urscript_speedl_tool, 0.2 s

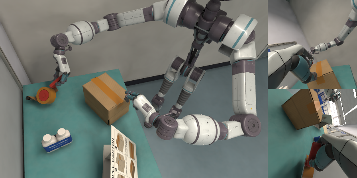R -378 994 784, -45 81 -39, 65 0 -76, 16, tips 17 40 152, 28 75 154, 7 78 154. L 88 863 571, -41 74 53, 61 65 -45, 46, tips 22 -33 153, 30 -118 157, 6 -80 155. Base. Camera 1137, 9 79 61, 99 -11 0

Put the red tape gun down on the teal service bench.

speedl(in_tool([0.147, -0.001, 0.084, 0.00, 0.00, 0.00]), a=5) # right
rq_move(253) # right
set_thumb([0.000, 0.000, 0.000]) # right
set_index([0.000, 0.000, 0.000]) # right
set_middle([0.000, 0.000, 0.000]) # right
speedl(in_tool([-0.010, 0.002, -0.002, 0.02, -0.01, 0.03]), a=5) # left
rq_move(160) # left
set_thumb([0.000, -0.005, -0.001]) # left
set_index([0.000, 0.010, 0.000]) # left
set_middle([0.000, 0.000, 0.000]) # left
set_base([0.000, 0.000, 0.00])
